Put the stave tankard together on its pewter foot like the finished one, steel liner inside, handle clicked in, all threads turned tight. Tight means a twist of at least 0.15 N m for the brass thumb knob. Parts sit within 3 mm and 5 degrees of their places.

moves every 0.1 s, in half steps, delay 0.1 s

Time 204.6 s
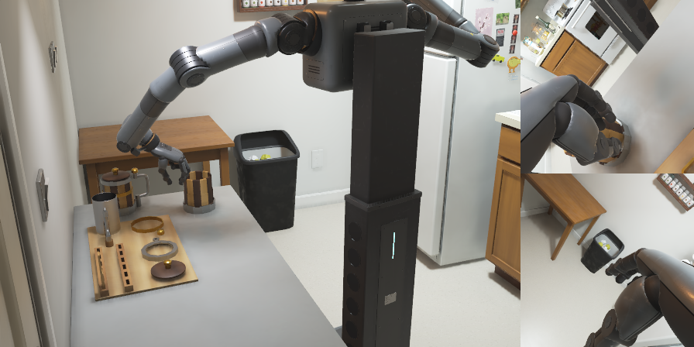C520 R631568800500600500451500587096t517487622i529606623m506607625r482607621e681570714 L420662675500599515404504472021t516472624i525434625m506434625r487459566e449562625

L471502493496438498500
L469502495496438498500
L469502495496438496500
L468502498496438496500
L468502500496438496500
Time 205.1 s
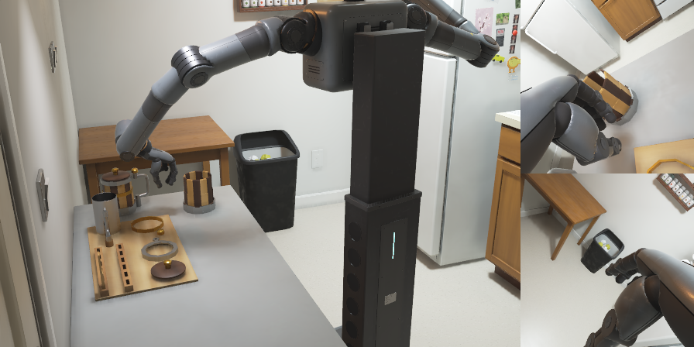C520 R631568800500600500451500587096t517487622i529606623m506607625r482607621e681570714 L412663674496600509437504422021t516472624i525434625m506434625r487459566e452561618

L468502500498438496500
L466502500498438496500
L466504498498438496500
L466506500500438496500
L466510500500438496500
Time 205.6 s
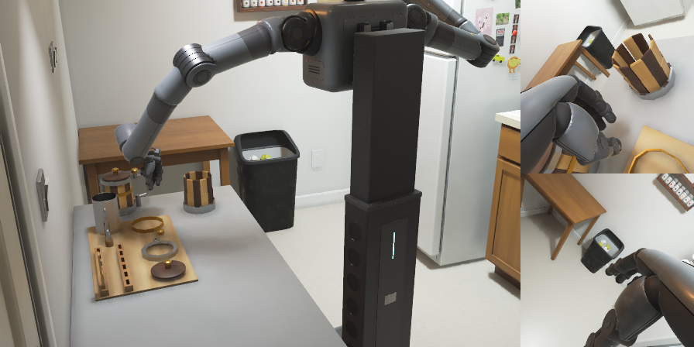C520 R631568800500600500451500587096t517487622i529606623m506607625r482607621e681570714 L403664673497600505487504401021t516472624i525434625m506434625r487459566e454560613

L468530500500442496500
L472554499500448496500
L480574500500462498500
L488580501500478500500
L494554503500490500500
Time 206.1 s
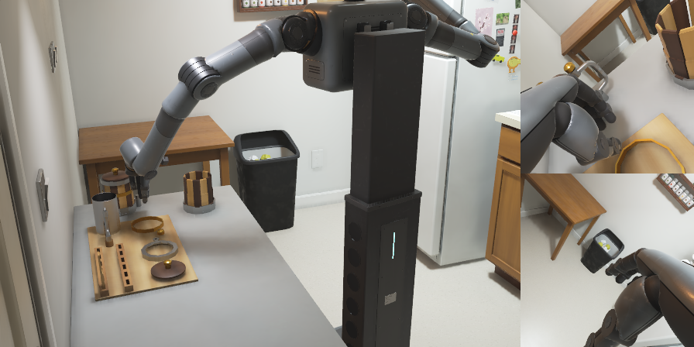C520 R631568800500600500451500587096t517487622i529606623m506607625r482607621e681570714 L396679673499600504529504404021t516472624i525434625m506434625r487459566e457573616

L500520502
L500502502500500502500
hold
L502502500
L500516500
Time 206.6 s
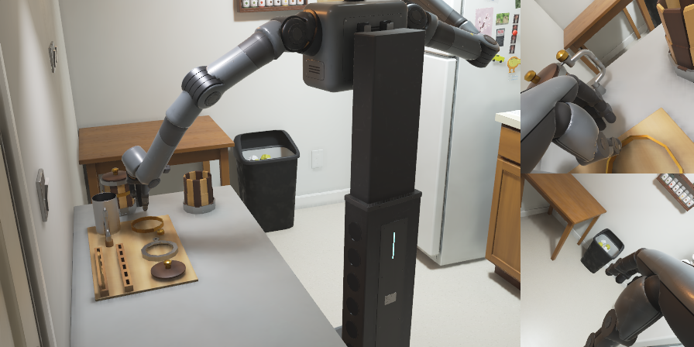C520 R631568800500600500451500587096t517487622i529606623m506607625r482607621e681570714 L396681673498600504530504405021t516472624i525434625m506434625r487459566e458575617

L500532500
L498526502
L500510500
hold
hold
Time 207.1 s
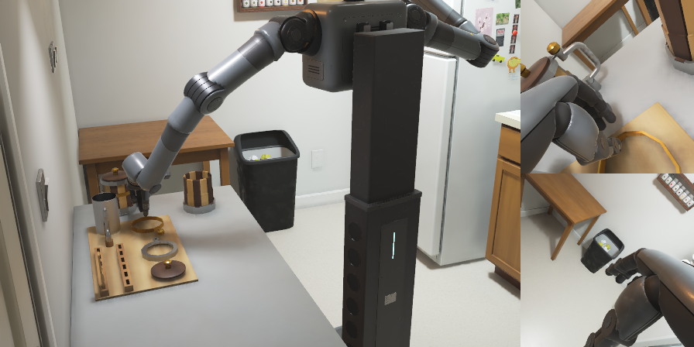C520 R631568800500600500451500587096t517487622i529606623m506607625r482607621e681570714 L396686673499600504530504405021t516472624i525434625m506434625r487459566e459580620

hold
hold
L498514500500498500500
L498530498t500496500i500504500m500503500
L500532498t501496499i500503499m500502499
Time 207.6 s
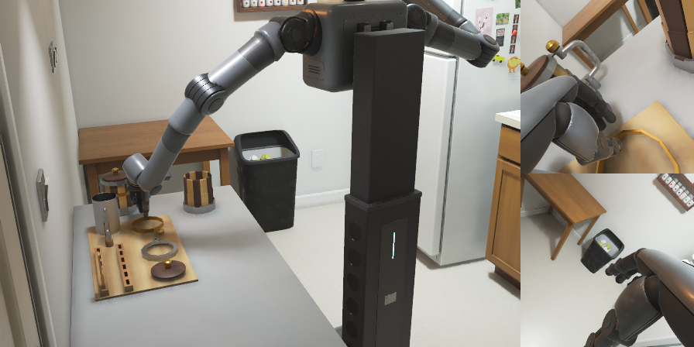C520 R631568800500600500451500587096t517487622i529606623m506607625r482607621e681570714 L396690673499600504531504405018t516470624i525436625m506436625r487459566e459583622

L500526500t501487497i499507498m500506498r500500498
L500516500t500498500i500502500m500501500r500501500
Lt501492498i500505499m500504499r500500499
Lt501487495i499507498m500505498r500500497
Lt503478491i499512496m500511496r500500497
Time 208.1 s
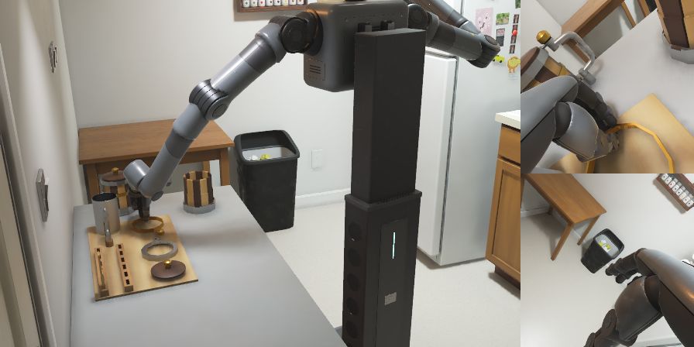C520 R632568800500600500451500587096t517487622i529606623m506607625r482607621e681570714 L396692672498600504531504405004t517461622i524442623m506441623r487460565e460586625

Lt502480492m500509496r500500497
Lt502483493i499509497r500500497
Lt502483493m500507497
Lt502482492i499510496r500500497
Lm500508497r500499497
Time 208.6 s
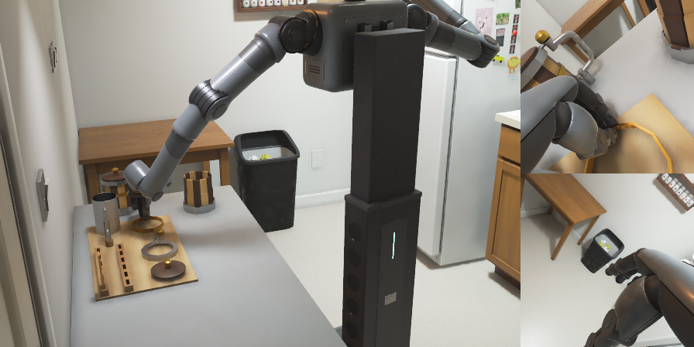C520 R631568800500600500451500587096t517487622i529606623m506607625r482607621e681570714 L396693673498600504531504405000t517458621i524444623m506444622r487460560e461586625

hold
hold
L498480500t503482492i499511496m500508496r500499498
L502458500500502500500
L514440496500512500500
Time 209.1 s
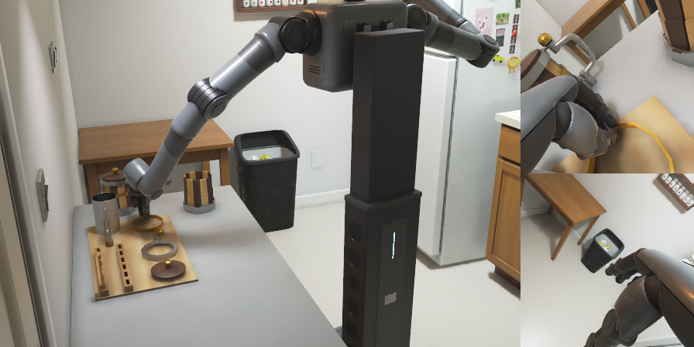C520 R631568800500600500451500587096t517487622i529606623m506607625r482607621e681570714 L396687673498600504529504404000t517458621i524444624m506444622r487458557e459582621

L534432496500526500500
L554440496500542500500
L570454494498554498500
L576464493498560498500
L574468496500562498500
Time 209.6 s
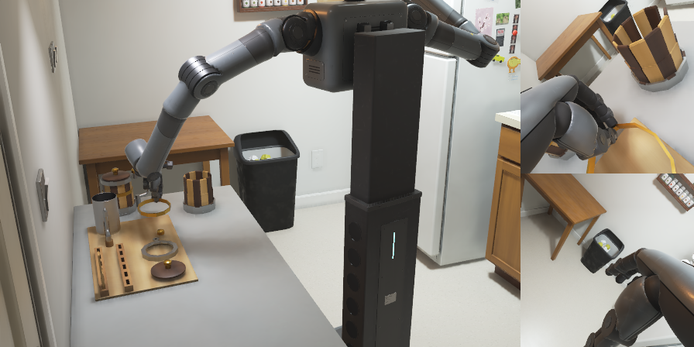C520 R631568800500600500451500587096t517487622i529606623m506607625r482607621e681570714 L411674672499600503490503401000t517458621i524444624m506444622r487458556e456565612

L572470500500562498500
L569470506498562498500
L566468515498562498500
L563468523498562500500
L558468534500562500500
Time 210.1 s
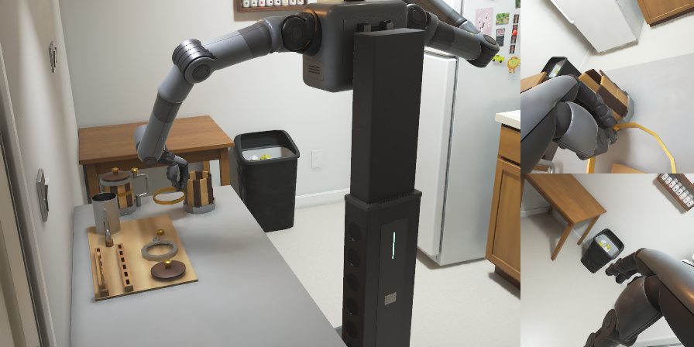C520 R631568800500600500451500587096t517487622i529606623m506607625r482607621e681570714 L429666674500600502437501423000t517458621i524444624m506444622r487458556e452555614

L553468542500564498500
L548468551498562500500
L543468560498562500500
L541468564498562500500
L539472564498560500500
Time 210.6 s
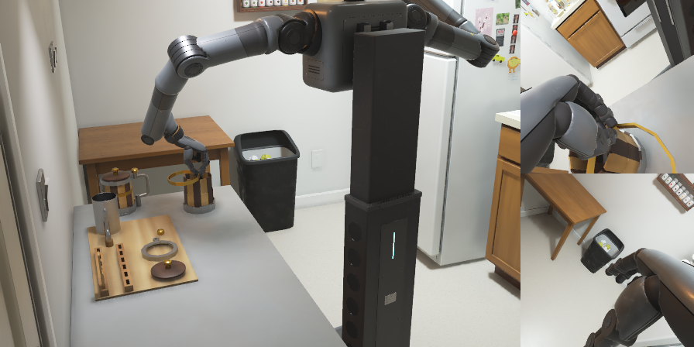C520 R631568800500600500451500587096t517487622i529606623m506607625r482607621e681570714 L444657690500600501403500477000t517458621i524444624m506444622r487458556e448556625

L537480558500554500500
L530490551500544500500
L520508534500530500500
L512520519500518500500
L505516506
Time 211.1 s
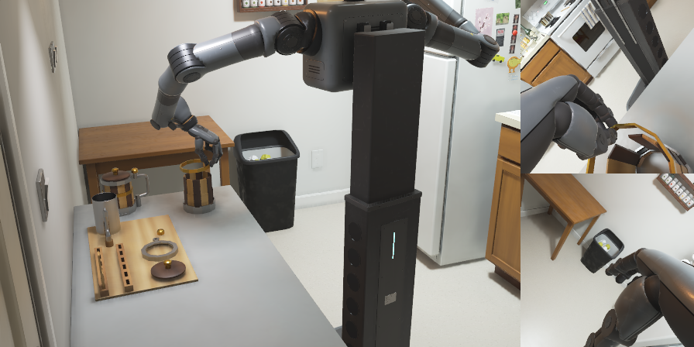C520 R631568800500600500451500587096t517487622i529606623m506607625r482607621e681570714 L450657700500600500400500507000t517458621i524444624m506444622r487458556e446563637

hold
hold
hold
L502500500
L500504500500498500500
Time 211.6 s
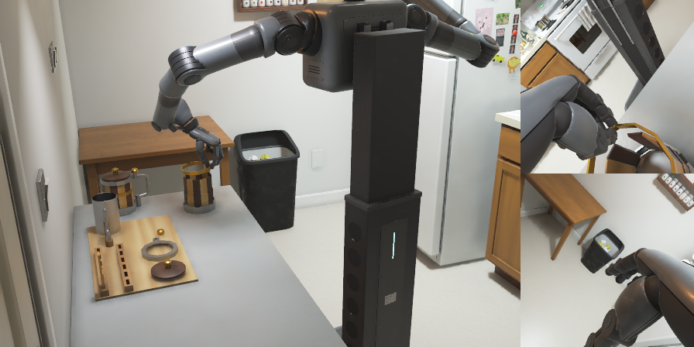C520 R631568800500600500451500587096t517487622i529606623m506607625r482607621e681570714 L450658700500600501400500507000t517458621i524444624m506444622r487458556e446563637

L498510500498496500500
L498512500498496498500
L498510502498496498500
L500510500
L502510500
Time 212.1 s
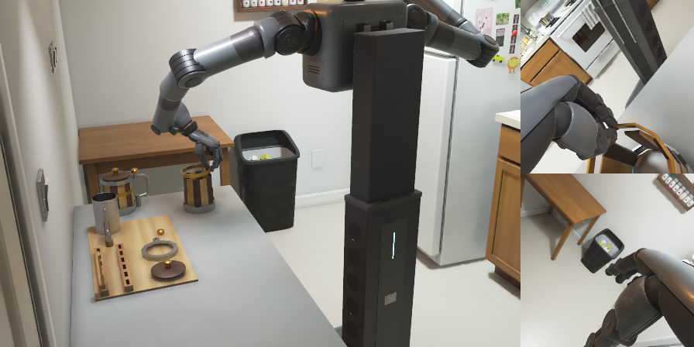C520 R631568800500600500451500587096t517487622i529606623m506607625r482607621e681570714 L450661700501600499400502504000t517458621i524444624m506444622r487458556e446566638

L500510500
L502510500
L506510499
L506510499500500502500
L504508500501500506500
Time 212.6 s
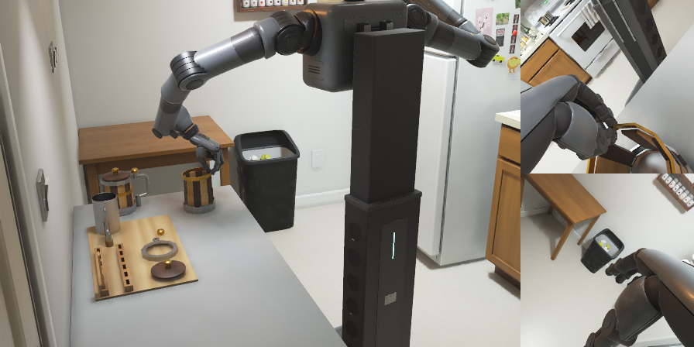C520 R631568800500600500451500587096t517487622i529606623m506607625r482607621e681570714 L450664700501600499400501504000t517458621i524444624m506444622r487458556e447568639

L502508500501500506500
L502510500501500506500
L502512500501500506500
L502510500498500504500
L500510500498500504500
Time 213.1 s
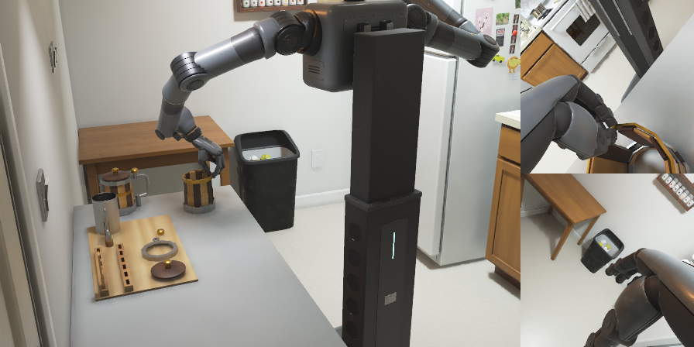C520 R631568800500600500451500587096t517487622i529606623m506607625r482607621e681570714 L451667700496600499400496504000t517458621i524444624m506444622r487458556e447568639

L500510500500500504500
L500510500500500504500
L500510500
L500510500
L500510500
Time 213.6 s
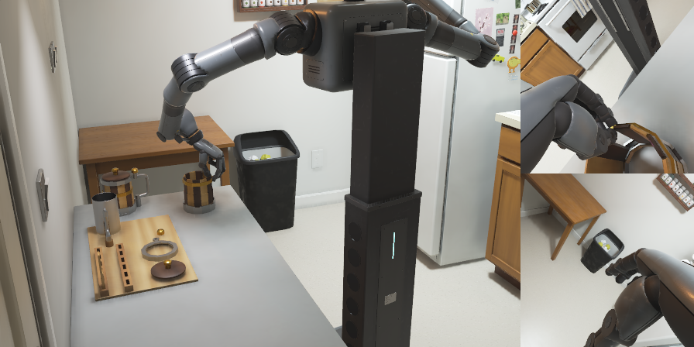C520 R631568800500600500451500587096t517487622i529606623m506607625r482607621e681570714 L451670700493600499400493504000t517458621i524444624m506444622r487458556e447569640

L502512500
L502512500
L500510498500500502500
L500510500
L500510500t503481492i499512495m500509496r500499500
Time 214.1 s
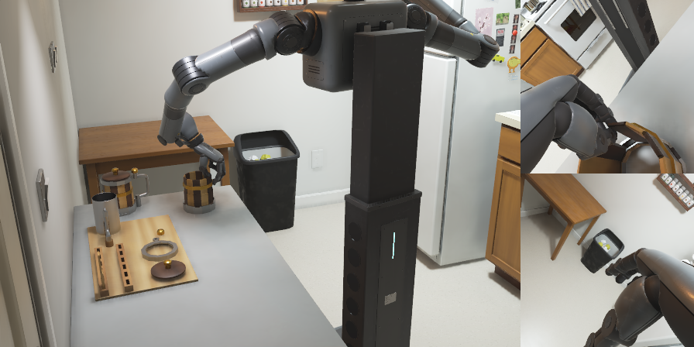C520 R631568800500600500451500587096t517487622i529606623m506607625r482607621e681570714 L451674700493600499400493504000t517458621i524444624m506444622r487458556e448571641

L500510500
L500510500
L500510500
hold
hold
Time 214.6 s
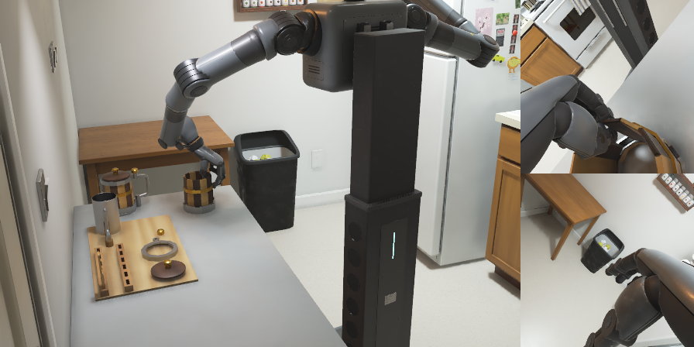C520 R631568800500600500451500587096t517487622i529606623m506607625r482607621e681570714 L451676700493600499400493504000t517459622i524444624m506445623r486457556e449573642

hold
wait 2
L500502500502502500500
L500504500502502502500
L500506500
L502508500
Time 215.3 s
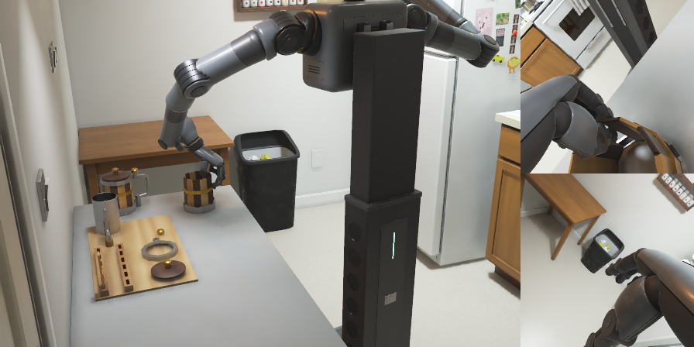C520 R631568800500600500451500587096t517487622i529606623m506607625r482607621e681570714 L451676700492600500400492505000t517459622i524444624m506445623r486457556e449573642

L502506500
L500500500
hold
hold
hold
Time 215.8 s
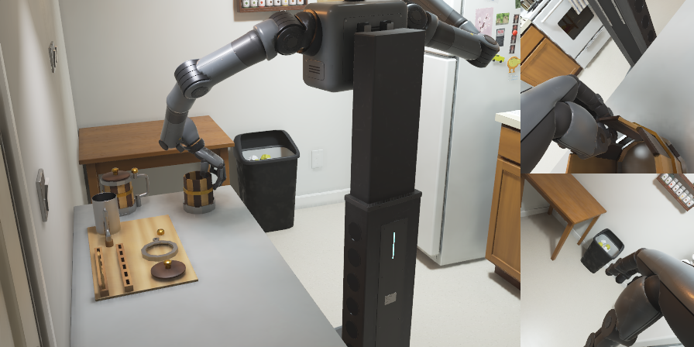C520 R631568800500600500451500587096t517487622i529606623m506607625r482607621e681570714 L451677700492600500400492505000t517459622i524444624m506445623r486457556e449574642

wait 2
Lt503481492m500508496
Lt501491497i500506498m500504498
Lt500501500i500499500m500500501
Lm500499500
Lt500501500i500498500m500498500
Lt500501500i500498500m500498500
Lt500503500i500497500m500496500
Lt500509501i501493501m500493501r500502504
